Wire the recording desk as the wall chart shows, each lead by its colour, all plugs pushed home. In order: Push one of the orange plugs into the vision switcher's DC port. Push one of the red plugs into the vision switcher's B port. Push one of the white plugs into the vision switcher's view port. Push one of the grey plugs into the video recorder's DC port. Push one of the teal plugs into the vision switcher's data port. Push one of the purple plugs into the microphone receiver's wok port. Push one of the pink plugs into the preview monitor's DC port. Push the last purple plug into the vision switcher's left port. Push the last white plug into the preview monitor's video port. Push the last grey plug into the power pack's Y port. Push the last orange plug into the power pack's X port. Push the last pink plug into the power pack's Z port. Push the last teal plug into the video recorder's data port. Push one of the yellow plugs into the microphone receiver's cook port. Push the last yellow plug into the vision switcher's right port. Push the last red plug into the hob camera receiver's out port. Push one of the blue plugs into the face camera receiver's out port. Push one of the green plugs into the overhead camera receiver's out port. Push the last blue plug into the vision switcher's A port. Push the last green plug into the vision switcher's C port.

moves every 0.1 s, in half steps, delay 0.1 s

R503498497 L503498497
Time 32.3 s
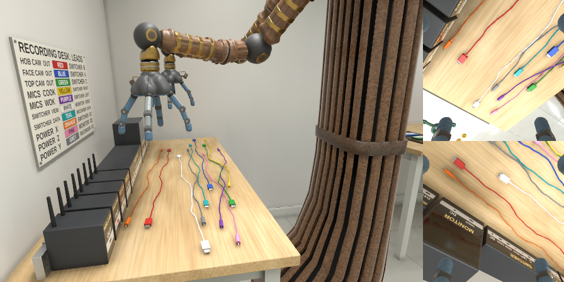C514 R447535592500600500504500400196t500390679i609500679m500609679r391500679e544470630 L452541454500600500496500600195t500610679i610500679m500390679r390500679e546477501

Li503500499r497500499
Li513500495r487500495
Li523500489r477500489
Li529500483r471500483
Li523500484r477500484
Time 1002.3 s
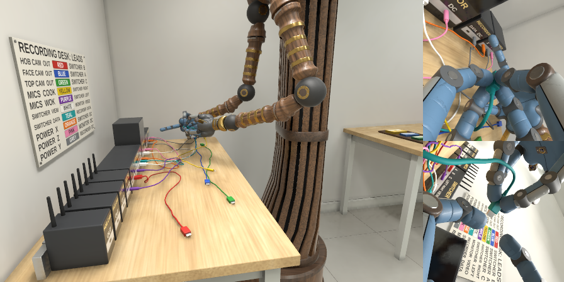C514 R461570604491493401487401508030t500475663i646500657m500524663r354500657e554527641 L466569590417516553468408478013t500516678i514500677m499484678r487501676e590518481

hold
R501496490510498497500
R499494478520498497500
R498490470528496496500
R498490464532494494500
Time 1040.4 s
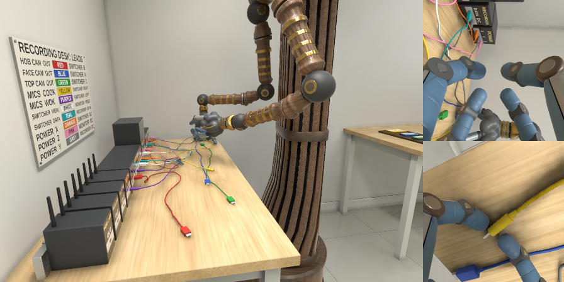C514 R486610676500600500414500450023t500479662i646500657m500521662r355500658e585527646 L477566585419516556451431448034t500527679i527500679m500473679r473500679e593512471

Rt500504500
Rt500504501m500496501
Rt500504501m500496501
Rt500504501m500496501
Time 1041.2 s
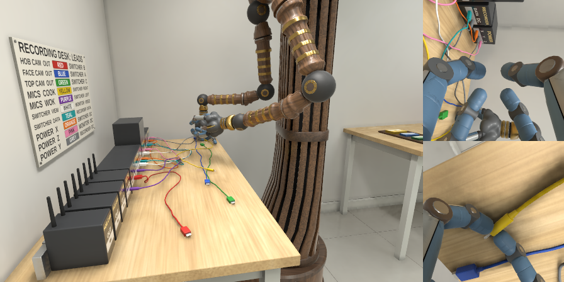C514 R486610676500600500414500450008t500486662i646500658m500514663r355500658e584527646 L477566585419516556451431448034t500527679i527500679m500473679r473500679e593512471

Ri492500507m500495497r510500508
Ri492500507r508500506
Ri492500506r506500504
Ri491500507r502500502
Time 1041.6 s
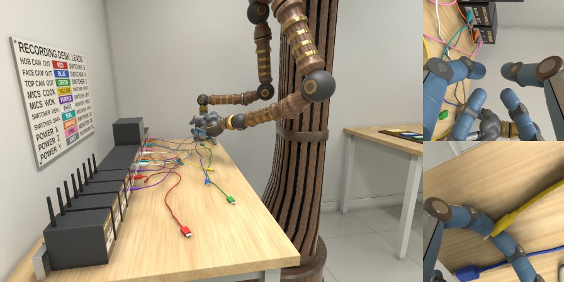C514 R486610675500600500414500450007t500487662i639500664m500513662r371500671e584527646 L477566585419516556451431448034t500527679i527500679m500473679r473500679e593512471

hold
hold
R502500502i491500506r501500500
R502494502r503500502
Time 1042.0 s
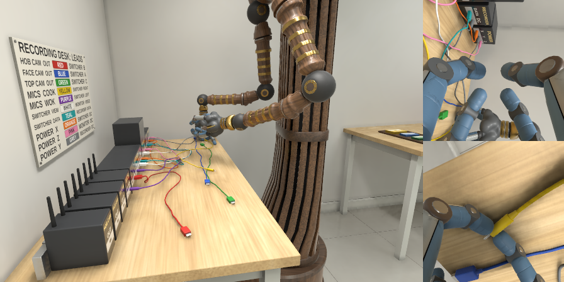C514 R486610675501600499414500449007t500486662i637500665m500513662r370500670e584527646 L477566585419516556451431448034t500527679i527500679m500473679r473500679e593512471

R502488502r505500503
R502484502i492500505r505500503
R502480500i492500505r503500501
R502472500i493500504r502500501
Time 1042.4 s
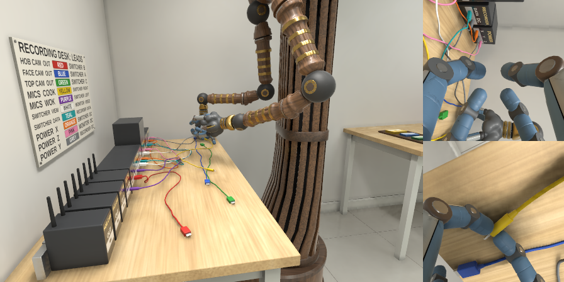C514 R486608676500600499414500450007t500486662i628500671m500513662r376500674e585527646 L477566585419516556451431448034t500527679i527500679m500473679r473500679e593512471

R502468500i495500503r503500501e507498508
R500466500i496500502r504500502
R500468500
R500478500i498500501r504500502
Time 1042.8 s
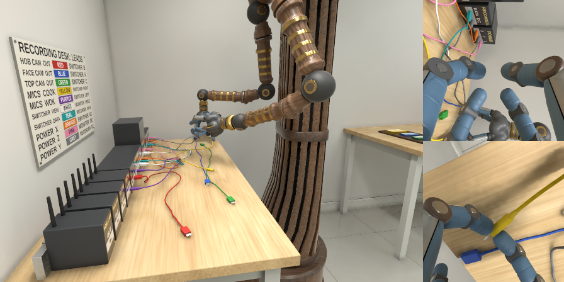C514 R486601676500600500414500450007t500486662i622500675m500513662r379500675e586526647 L477566585419516556451431448034t500527679i527500679m500473679r473500679e593512471

Ri498500501r503500501
hold
Rr502500501
R502498496500500502500t500504498m500494496r501500500 Lt500498500i498500500m500502500r502500500
R499488486497496508500t500505497i499500500m500492494 Lt500497499i496500498m500505498r504500498
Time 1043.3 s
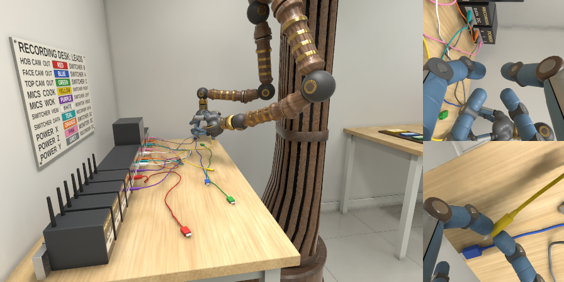C514 R486599676500600500414500450007t500486662i620500676m500513662r383500677e586526647 L477566585419516556451431448034t500527679i527500679m500473679r473500679e593512471

R496478472491490515500m500491494 Lt500498500i498500500m500502500r502500500
R493470458483486519500t500505497i499500500 Lt500498499i496500498m500504498r503500498
R489466449480482523500i497500501 Lt500495498i492500497m500507497r507500497
R486464447478482524500 Lt500500501i501500501m500499501r500500501
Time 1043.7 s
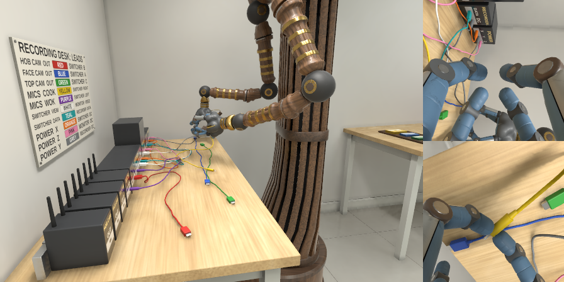C514 R484595670491599493418489445006t500487662i618500676m500512662r384500677e591525647 L477566585419515556451431448029t500524678i524500678m500476678r476500678e593512471

R486464447478482524500t500506496 Lt500502501i503500502m500497502
R486466447476482524500
R484468447474482524500 Lr498500501
R486470447473482522500
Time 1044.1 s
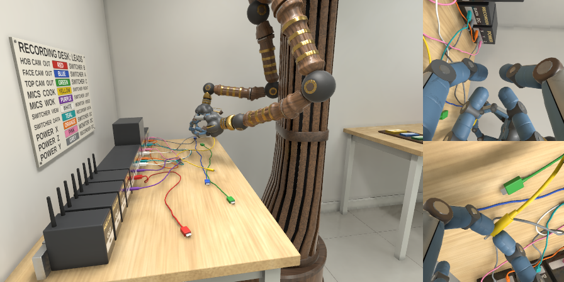C514 R480587657476594475430466438006t500487662i616500677m500513662r384500677e597524648 L477566585419515556451431448029t500525679i524500679m500476679r476500679e593512471

R486472445471482522500
R484474445471482520500
R484476447471482520500
R484476447469482518500
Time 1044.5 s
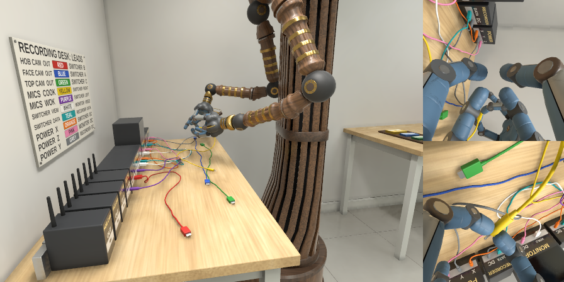C514 R476580643467581451447441438006t500487662i616500677m500513662r384500677e599524647 L477566585419515556451431448029t500525679i524500679m500476679r476500679e593512471

R484478447469482518500
R482480445469484516500
R482482445469484514500
R484484445469482514500
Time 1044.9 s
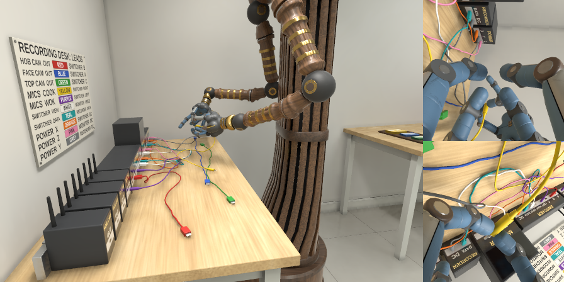C514 R472575630465563431463423448006t500487662i616500677m500513662r384500677e594525647 L477566585419516556451431448029t500525679i524500679m500476679r476500679e593512472

R484486445467482512500
R482488443467484510500
R482490443469484510500
R482490443469484510500
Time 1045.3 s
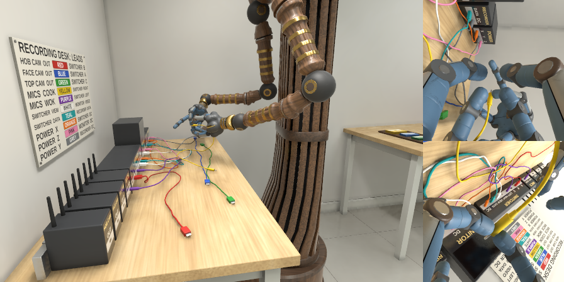C514 R468572619470544415475411462006t500487662i616500677m500513662r384500677e587526646 L477566585419516556451431448029t500525679i524500679m500476679r476500679e593512472

R482492443466484508500
R484494443466484506500
R482496441466484504500
R482496441466484502500
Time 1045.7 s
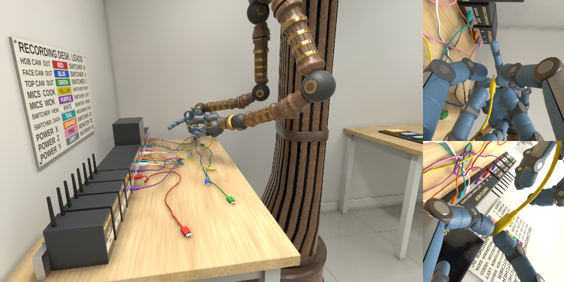C514 R465570606479520404485403483006t500487662i616500677m500513662r384500677e575527644 L477566585419516556451431448029t500525679i524500679m500476679r476500679e593512472

R482498443470484502500
R487500455476488502500
R492500468484492501500
R499500486492496501500
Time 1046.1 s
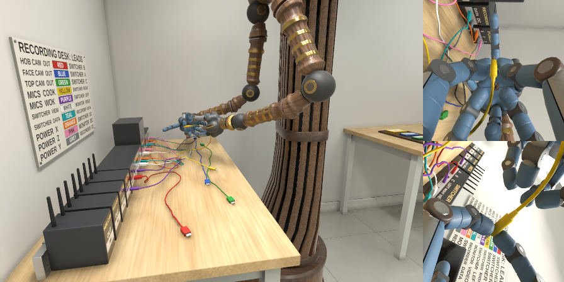C514 R461569593490495401487401506006t500487662i616500677m500513662r384500677e558527641 L477566585419516556451431447029t500525679i524500679m500476679r476500679e593512471

R502498496
hold
hold
hold
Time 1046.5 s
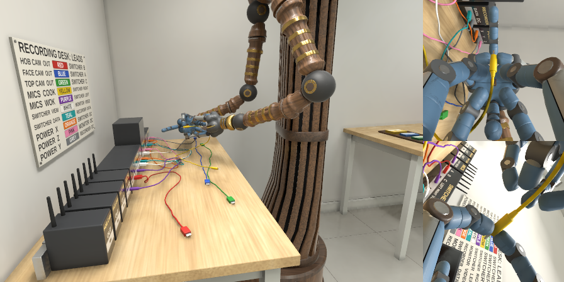C514 R460568592492493401487401508006t500487662i616500677m500513662r384500677e557527641 L477566585419515556451431448029t500525679i524500679m500476679r476500679e593512471

hold
B498506496
B495518486
B491533475
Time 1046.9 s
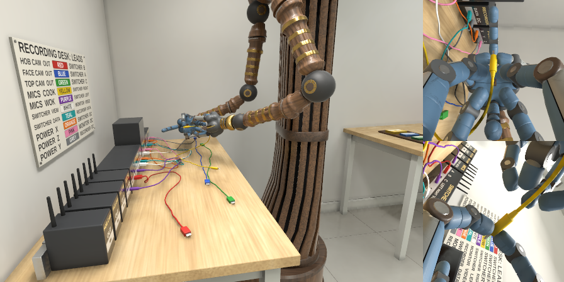C514 R460569592491493401487401508006t500487662i616500677m500513662r384500677e558527640 L477566585419516556450431448029t500525679i524500679m500476679r476500679e593512471

L503498490502500500500 B488544467
B486551462
B485553460
L500500502 B486551461
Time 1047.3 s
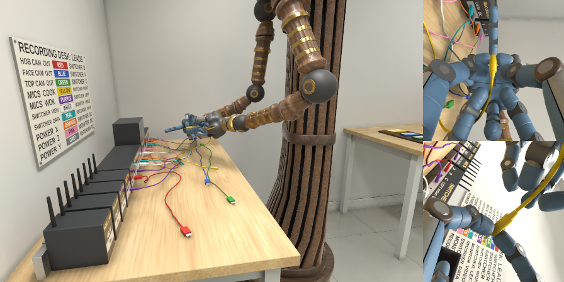C514 R466568585482493402488401509006t500487662i616500677m500513662r384500677e567527625 L482566577424515564446431452029t500525679i524500679m500476679r476500679e586512452

B488543467
B492531476
B496517486
hold
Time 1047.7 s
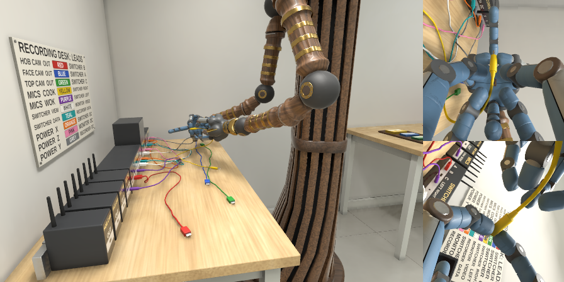C514 R471568576472493404489401510006t500487662i616500677m500513662r384500677e575527606 L486566567432515571441431458029t500525679i524500679m500476679r476500679e576513433

hold
hold
hold
hold
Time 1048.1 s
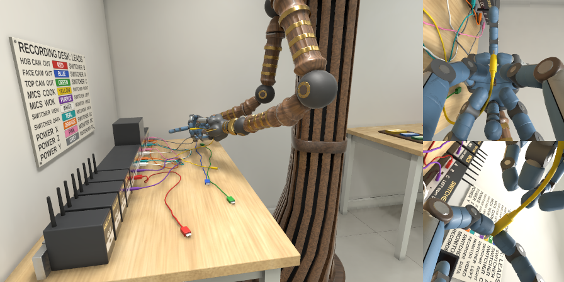C514 R471569578471493405489401511006t500487662i616500677m500513662r384500677e575527606 L485566569432516571441431459029t500525679i524500679m500476679r476500679e576513433

hold
hold
hold
hold
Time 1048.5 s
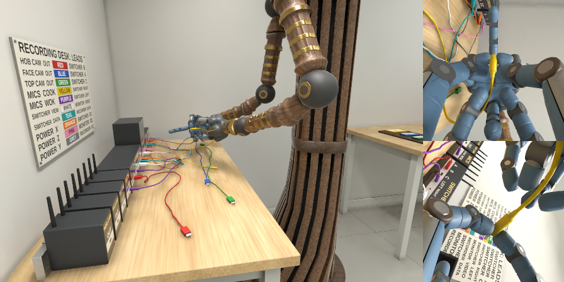C514 R471569577471493404489401510006t500487662i616500677m500513662r384500677e576527606 L486566567432515571441431458029t500525679i524500679m500476679r476500679e576512432

hold
L491502511501502504500
L479504520502502506500
L473506524502502506500
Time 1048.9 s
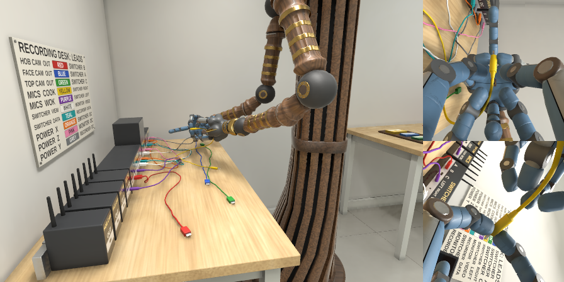C514 R471568577471493404489401511006t500487662i616500677m500513662r384500677e576527606 L485566569432515572441431459029t500525679i524500679m500476679r476500679e574513433

L475506523
L478502525
L484502523
L491500513
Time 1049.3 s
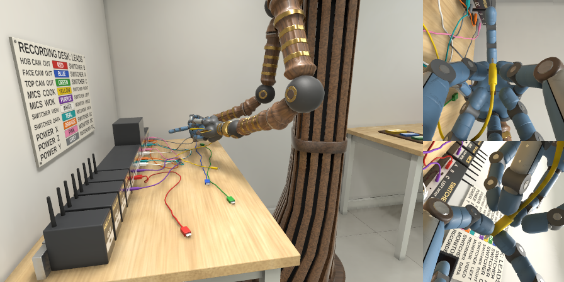C514 R471569577471493404489401511006t500487662i616500677m500513662r384500677e576527606 L478567575432512573443429458029t500525679i524500679m500476679r476500679e568517439

hold
hold
L502500499t500498500i497500500m500503500r503500500
Lt500495500i495500500m500505500r505500500
